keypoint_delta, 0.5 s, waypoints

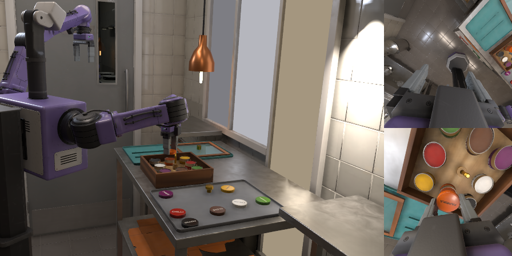R -79 468 1570, 0 100 0, -48 0 -88, 54. L -528 89 1800, 0 100 0, 82 0 -57, 94. Base. Camera 561, 1 22 97, 100 -4 0

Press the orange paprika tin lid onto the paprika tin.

R501528499495499492504499508 L500500500 B500500500
